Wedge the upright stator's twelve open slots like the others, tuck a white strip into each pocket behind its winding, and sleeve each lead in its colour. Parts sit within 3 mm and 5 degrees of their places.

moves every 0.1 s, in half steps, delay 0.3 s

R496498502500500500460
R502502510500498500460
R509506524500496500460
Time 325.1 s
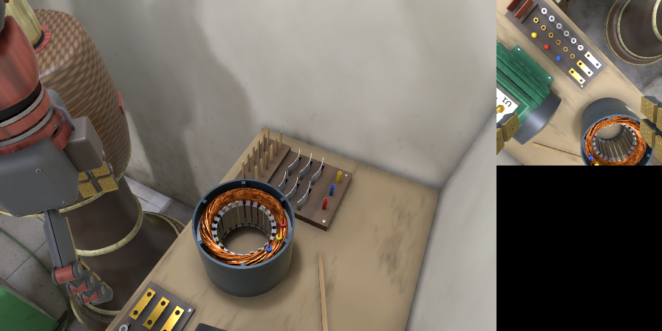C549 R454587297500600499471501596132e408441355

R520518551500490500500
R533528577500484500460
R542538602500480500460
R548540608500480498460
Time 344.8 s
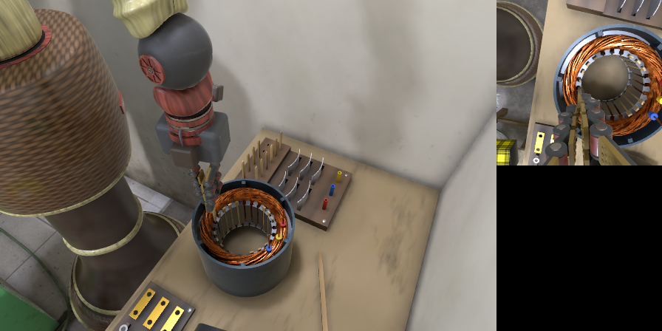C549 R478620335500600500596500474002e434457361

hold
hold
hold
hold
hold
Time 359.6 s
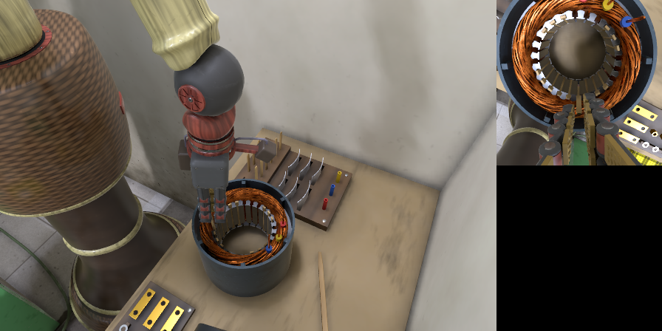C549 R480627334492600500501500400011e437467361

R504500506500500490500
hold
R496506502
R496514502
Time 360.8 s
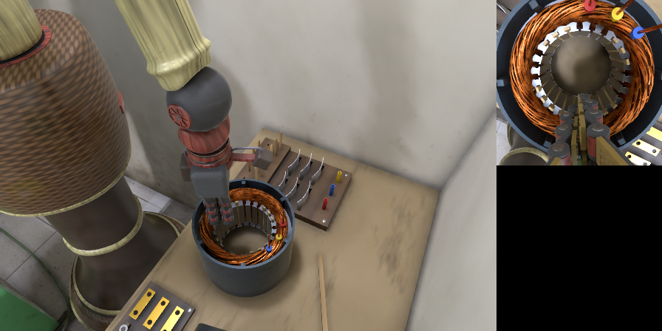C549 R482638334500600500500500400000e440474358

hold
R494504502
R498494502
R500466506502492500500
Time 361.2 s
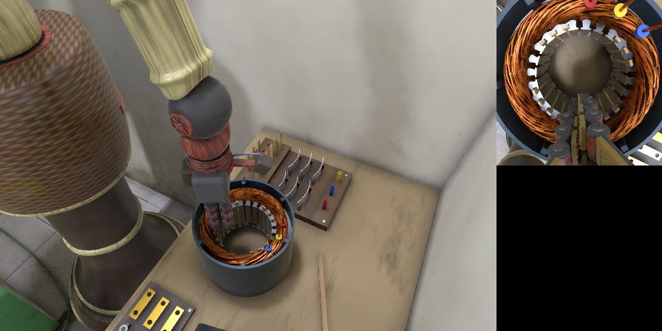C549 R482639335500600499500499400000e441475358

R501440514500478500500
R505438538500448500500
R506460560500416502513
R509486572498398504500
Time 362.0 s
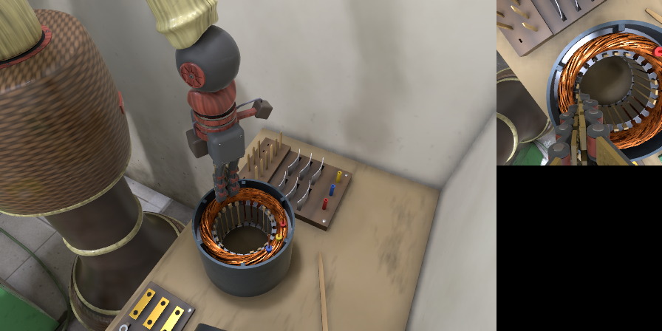C549 R485629349498600498565499424000e439466370

R511506572498392500500
R511506572496392500500
R513506573496392498500
R513506575496394498500
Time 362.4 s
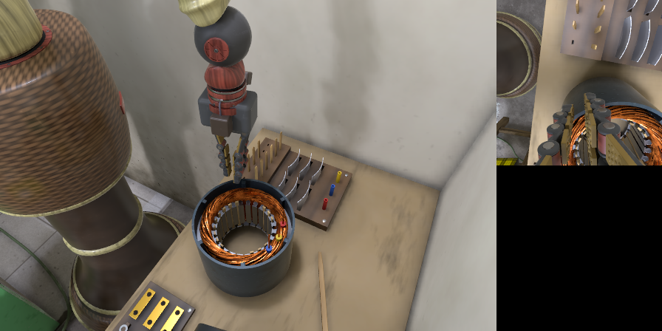C549 R488631363499600494599500489013e443466379

R511510572498396498500
R511520566498404498500
R508532556500416498500
R507538534500448498500
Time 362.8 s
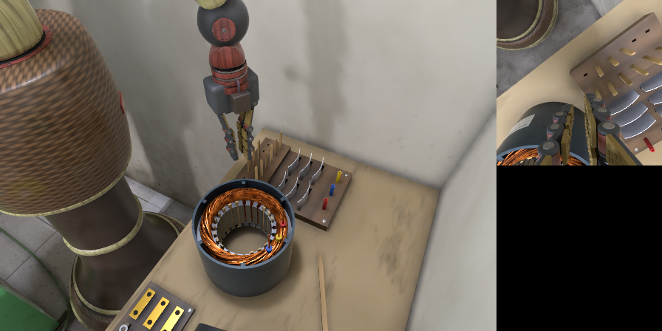C549 R492633380506600492575501566013e445466389

R501536514500476498500
R498522502
hold
hold
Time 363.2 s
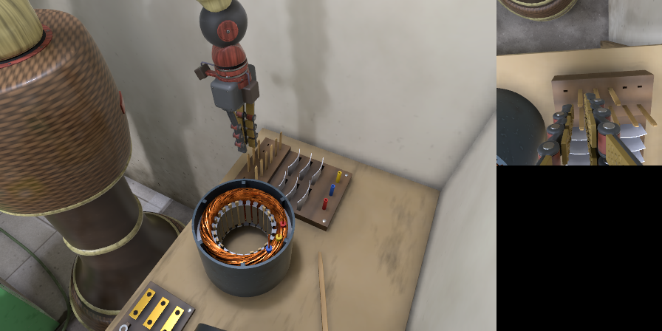C549 R493639386509599494550501587013e450471392

hold
hold
R498510502
R496520502
R496528500
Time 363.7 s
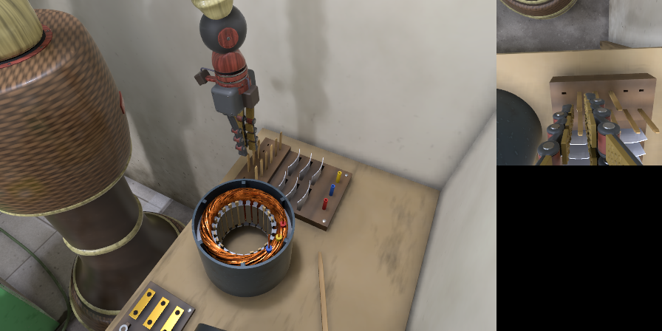C549 R493640386509599494550500587013e450472392

R496524500502502498500
R498514500
R496504500500500500500
hold
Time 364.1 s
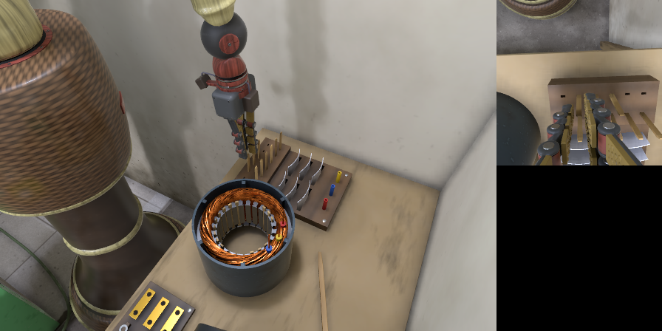C549 R493645386509599494550500587013e452476392

R496498502500500500487
hold
hold
hold
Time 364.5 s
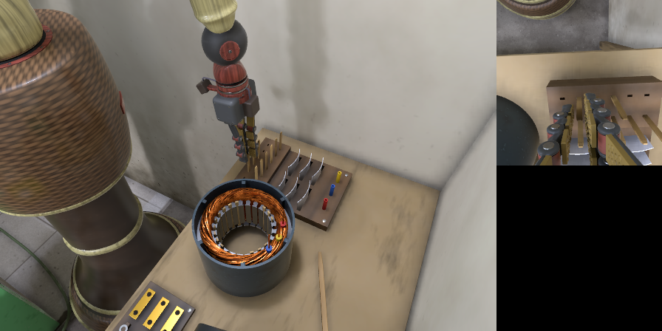C549 R493646386509599495550500587013e452477392

hold
hold
hold
hold
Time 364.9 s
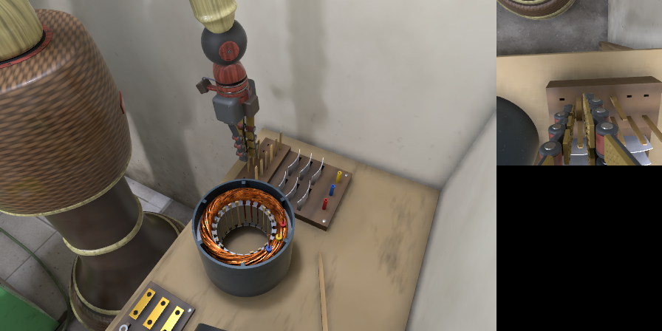C549 R493646386509599495550499587007e453476392

hold
hold
R498484500
R498468500
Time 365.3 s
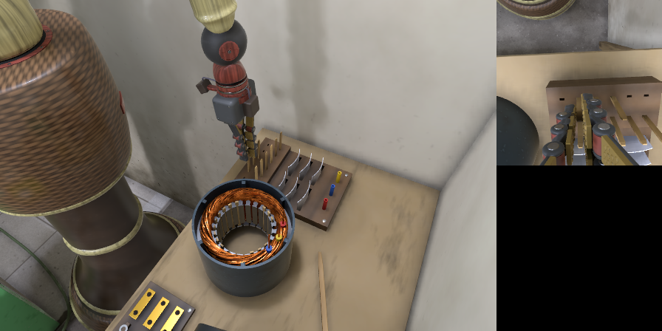C549 R493646386509599495550499587006e453477392

R498446500
R494432500
R496418498500502500500
R494410492500506500500
R495400476500518500500
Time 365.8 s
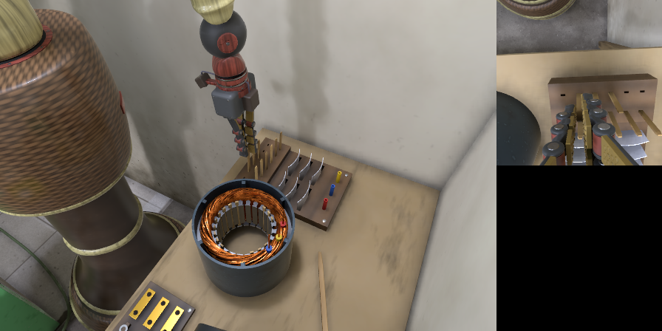C549 R493639386510599495550499587006e449468392

R492396454500534502500
R489410422500556502500
R486434397500572502500
R485464379500584502500
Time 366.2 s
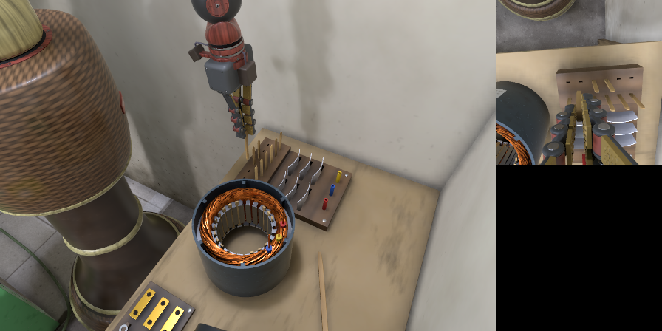C549 R492618381510599494560499580006e438454390

R487482371498590502500
R485492369498592502500
R483494371498592502500
R483494371498592500500
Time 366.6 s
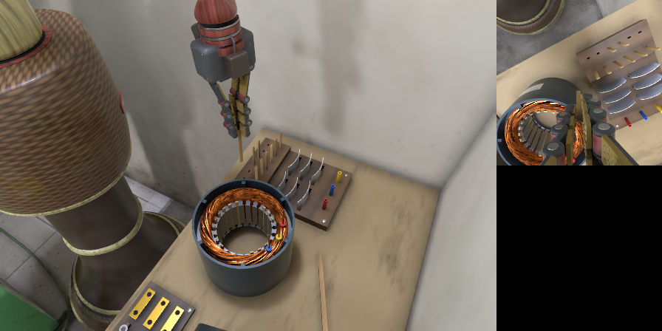C549 R490609362506600492589499545006e432450381

R483500375496590500500
R484526393496576502500
R487556419498558502500
R492566454498534500500
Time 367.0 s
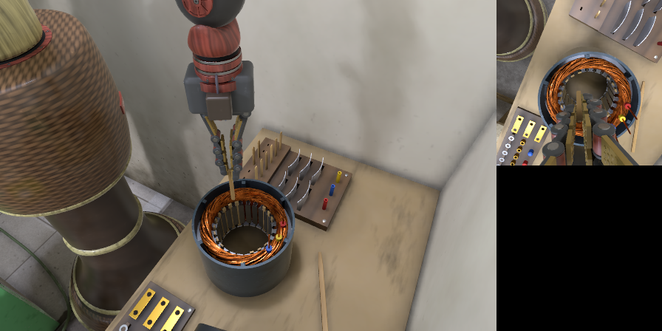C549 R487608334499600491597499476006e431453368

R495552482
R494526498496504500500
R496508504498502500500
hold
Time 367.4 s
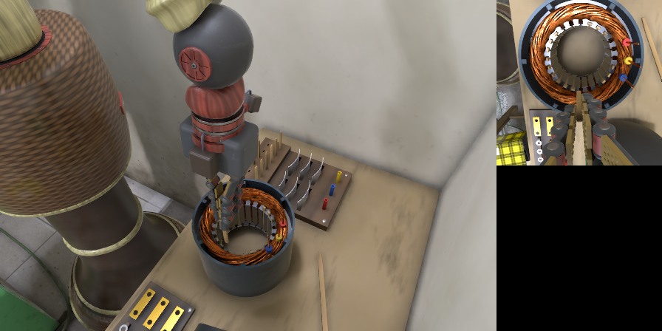C549 R486618322495600492587500451006e437462360

R498500500
hold
hold
R498502500
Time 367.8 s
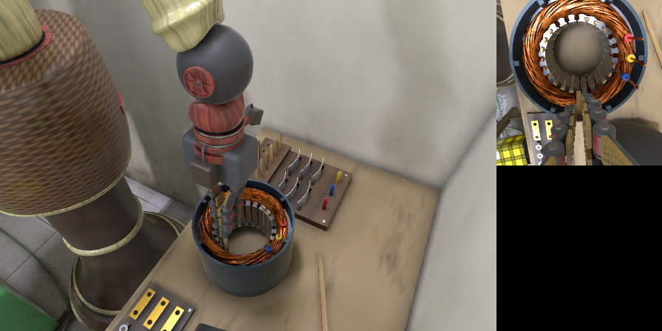C549 R486620323495599491587500450006e437463360

R498506498500498500500
R496510500
R496512500
R494520502
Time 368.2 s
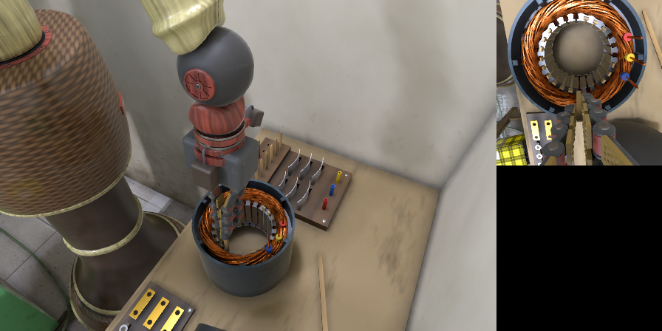C549 R486621322495599491587500450006e438464359

R496526502
R494540504
R494550504
R494552504
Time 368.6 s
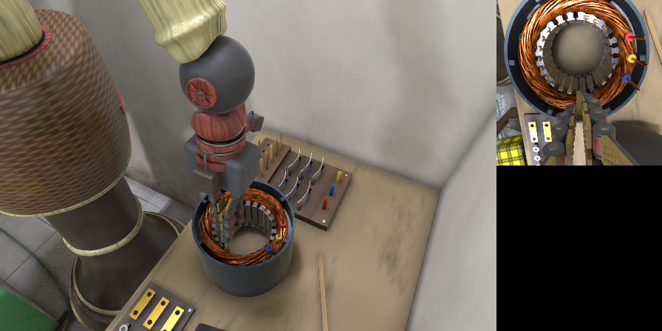C549 R486624322495599491587500451006e439466358

R494542502
R494526502
hold
hold
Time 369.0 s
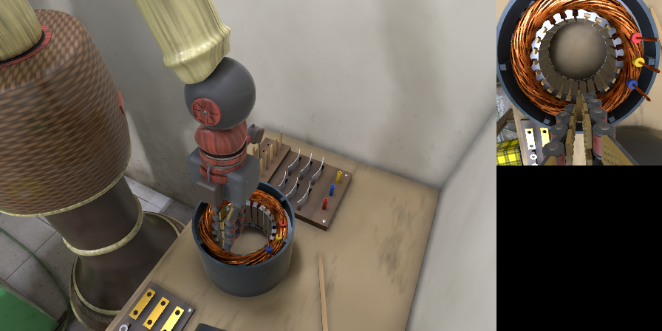C549 R486631322495599491587500451006e442471356

hold
R494506504500500500510
R494506504500500500505
hold
R494506502
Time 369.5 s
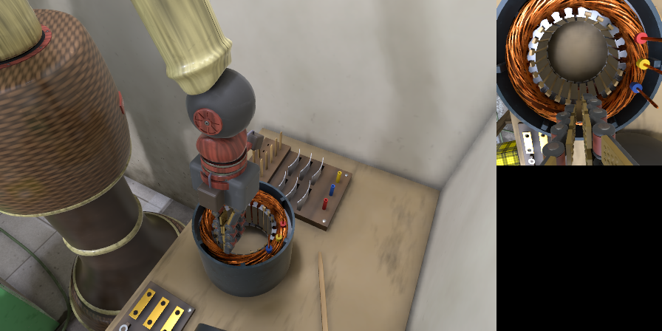C549 R486632322495599490587500451006e443472356

R498498500
hold
hold
hold
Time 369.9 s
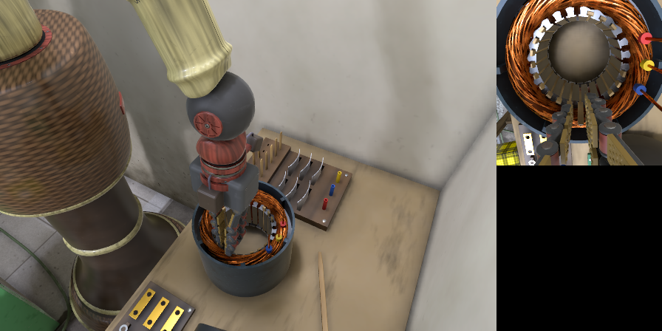C549 R486634322495599490587500451015e443473356

R498492500
R498480500
R500470500
R500468500
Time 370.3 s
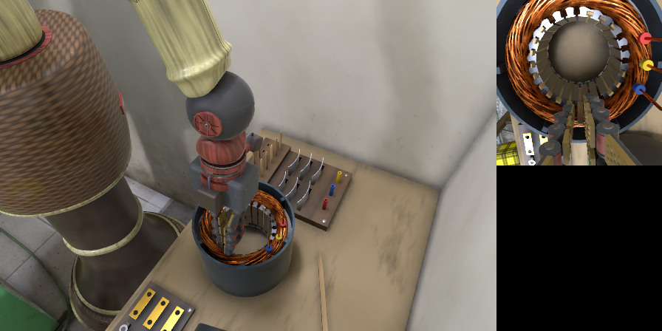C549 R486633322495599490587500451011e443472356

R498476504504500498489
R498486508508500496500
R498494512512500492500
R497498514514500493500
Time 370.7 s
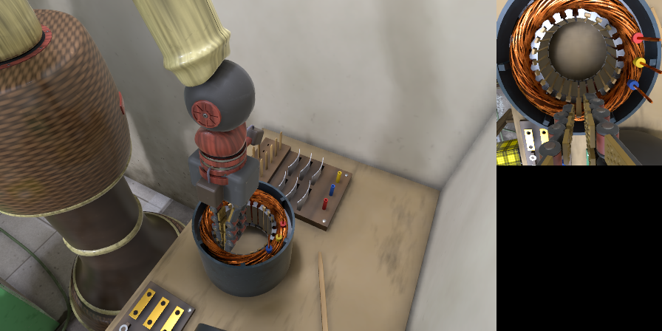C549 R486628322495599490587500451011e441469357

R498498512510500492500
R498498508506500496500
R496502506
R496510504
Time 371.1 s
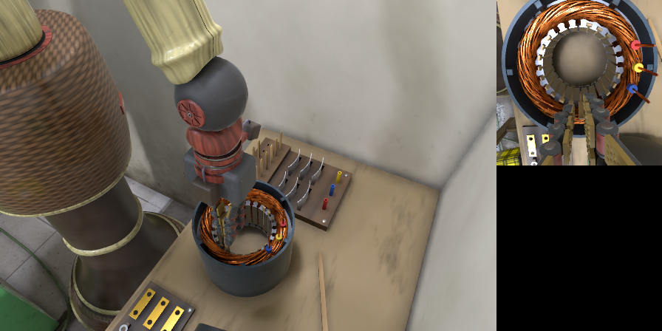C549 R486627324500600499587500451003e439468355

R494522502
R496532502
R494544504
R494554504
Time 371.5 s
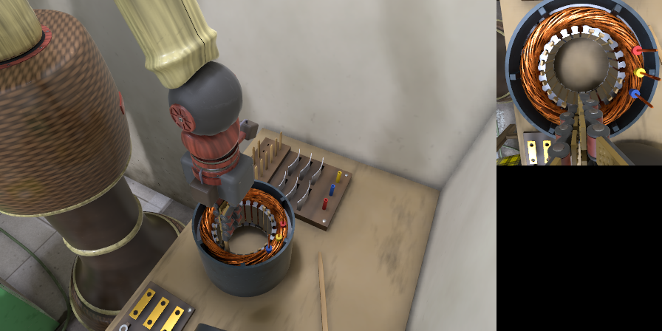C549 R486629325500600500587500451000e440469355

R494552502
R492542504
R492530504
hold
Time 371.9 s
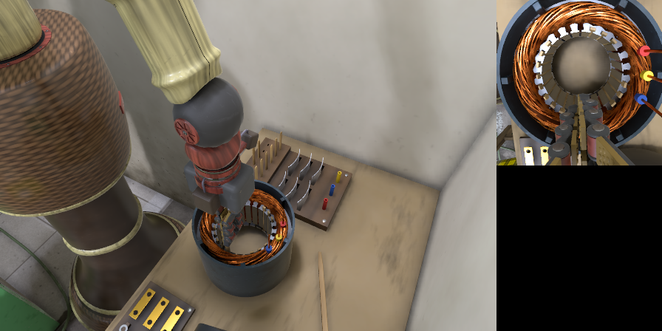C549 R486637325500600500587500451000e443474353

hold
R496504502
R498492500
R500460500
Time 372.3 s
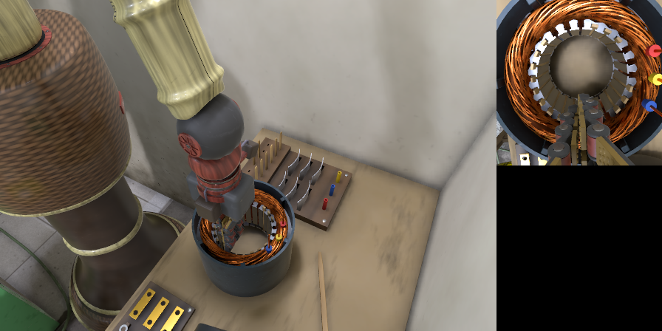C549 R486639325501600499587499451000e444476352

R500428508500494500500
R504422542498472500500
R505444582498448500513
R512480609496430502500
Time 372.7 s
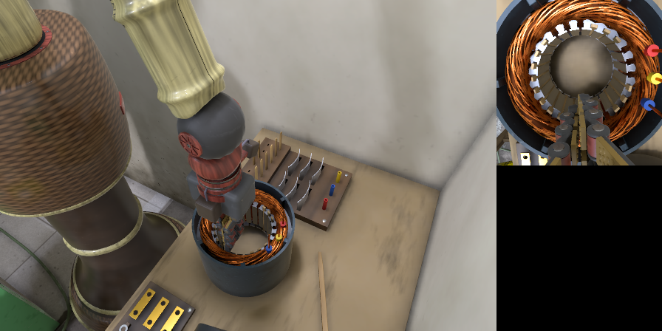C549 R486635325500600500587500451000e441471354

R516502617496422502500
R515516619496418502500
R514516617496418500500
R513516619496418498500
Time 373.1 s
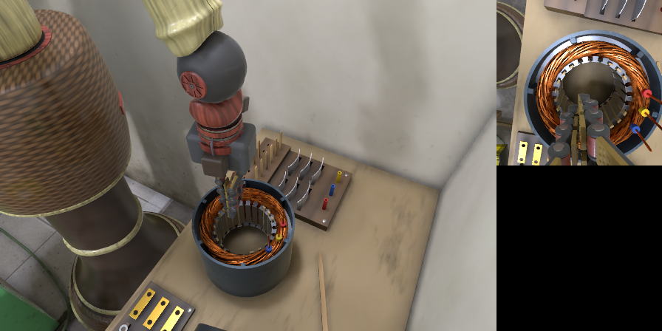C549 R489626344500600496600500493001e441464367

R513514621496420496500
R513514621496420496500
R514516617498420496500
R514526605498428496500
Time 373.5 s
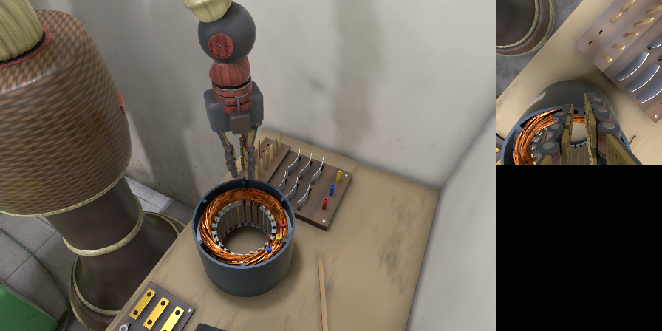C549 R492629365503600494591500541013e445465382

R511538584500442496500
R506544550500466498500
R503538518502486498500
R498524502
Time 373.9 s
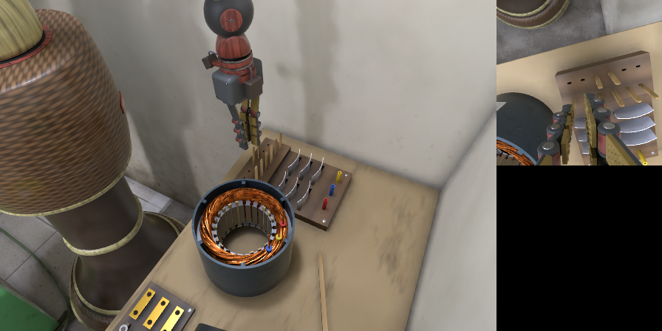C549 R495635389508599494555501584013e449468395

hold
hold
hold
R498498500
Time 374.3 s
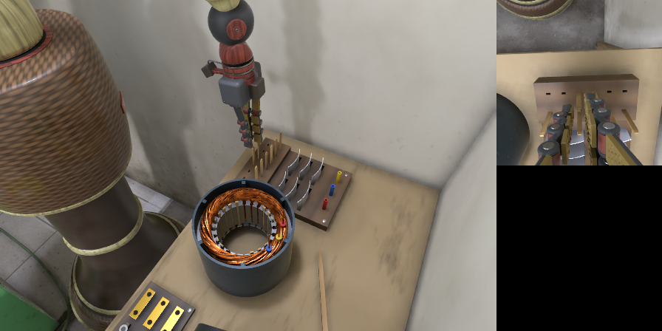C549 R496641392509599495549500587013e452472396

R498504500
R498514500
R498522500
R498526500
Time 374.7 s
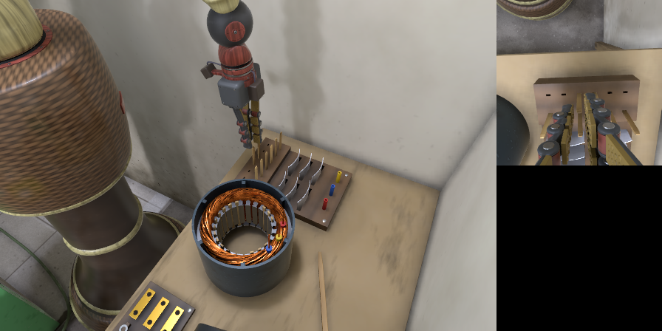C549 R496641392509599495550500587013e452472396

R498520500
hold
hold
hold
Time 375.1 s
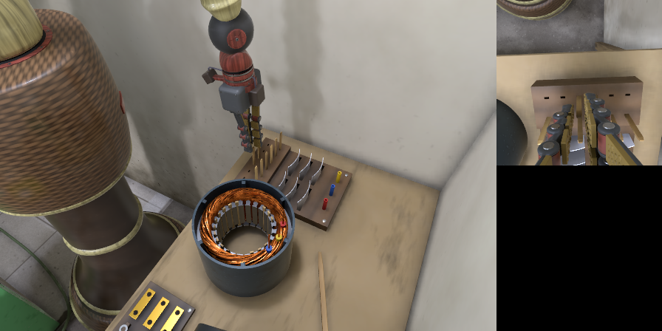C549 R496645392509599495550500587013e454477396

R498498500498502500487
hold
R498498500
hold
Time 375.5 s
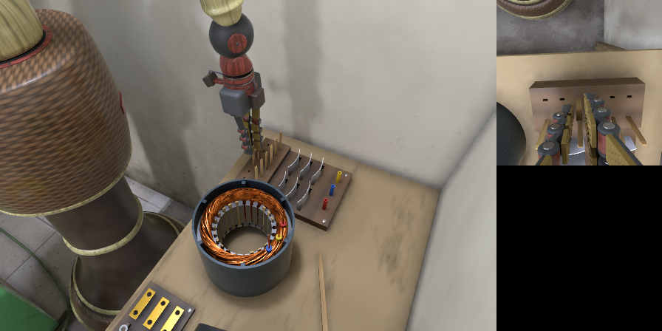C549 R496646392509599495550500587013e453477396

hold
hold
hold
hold
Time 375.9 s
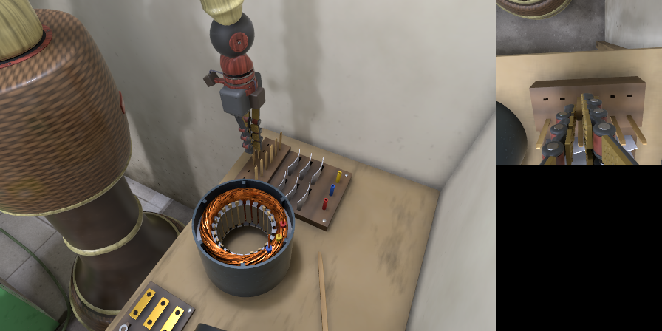C549 R496646392509599494550500586007e453477396

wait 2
R496486500
R496468500
R498446500
R498430500
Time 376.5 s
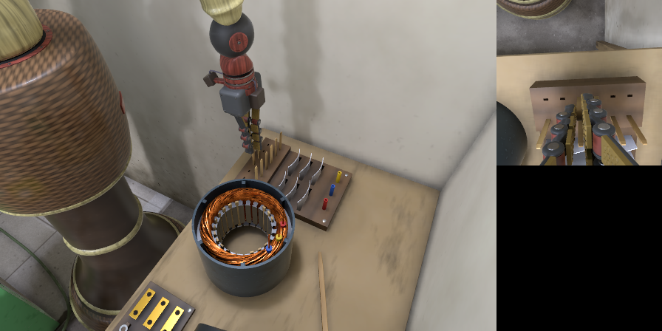C549 R496645392509599494550500586006e453477396

R496418498500502500500
R496408490500506500500
R495398468500516500500
R492396442500530500500
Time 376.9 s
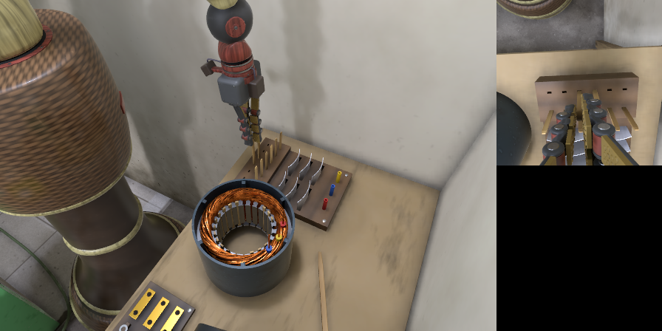C549 R496635391510599494550500586006e447466396

R489416412502546502500
R486444387500560502500
R485474371500568502500
R487490365498570500500
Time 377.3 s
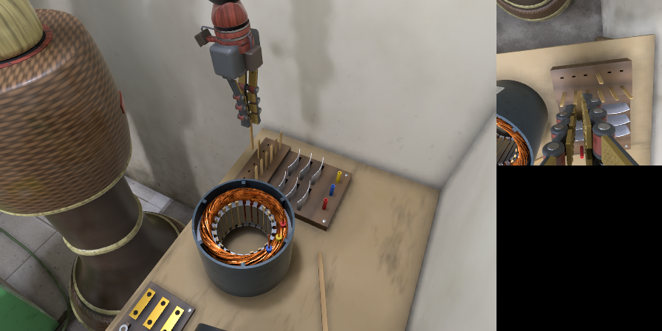C549 R495615384510599493562499578006e435452391

R485500365498570500500
R483502367498572502500
R483502367498572502500
R485504369498570500500
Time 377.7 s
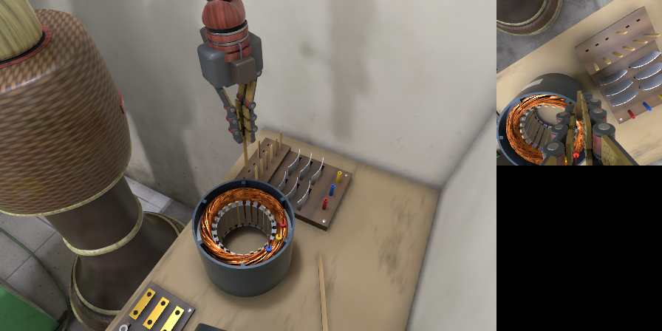C549 R493610359506599491590499543006e433452379

R485518379496564500500
R486532395496556500500
R490544436498536500500
R495544472498516500500
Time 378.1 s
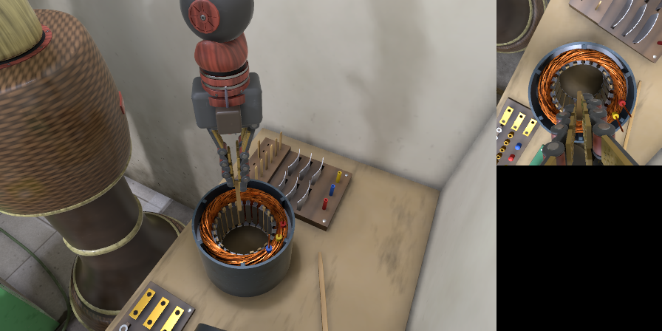C549 R490612330500600490600499491006e434457366

R496528496
R496510502
hold
hold
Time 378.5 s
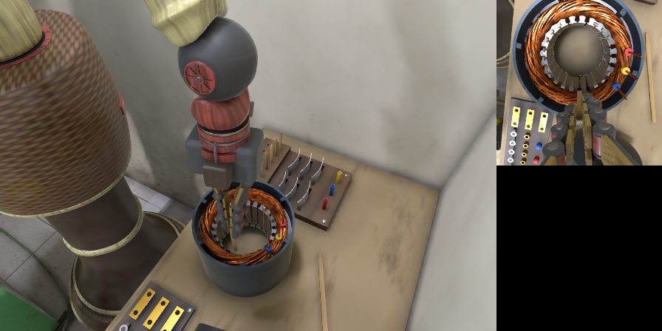C549 R489619321498599490597500475006e438464359

hold
hold
hold
hold
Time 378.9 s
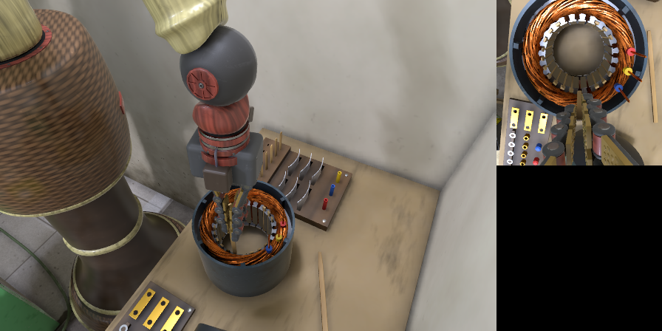C549 R489620321498599490597500475006e438464359

hold
R498500502
R500504500502502502500
R498510502
R498514502
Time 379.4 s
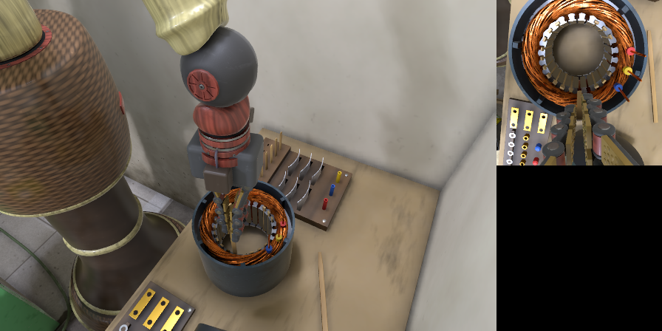C549 R489620321498599490597500475006e438464359

R494520504
R496526502
R494540504
R494550504
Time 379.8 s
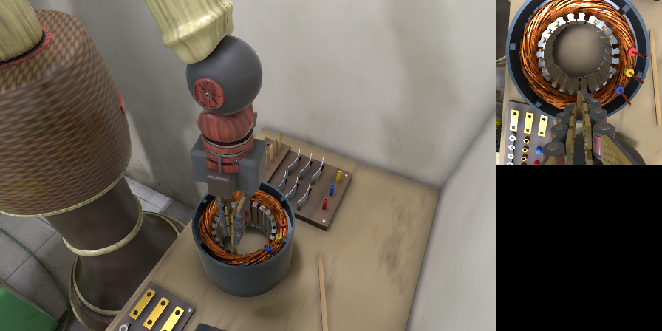C549 R489622321497599490597501474006e439466358

R494552504
R494544502
R492530504
hold
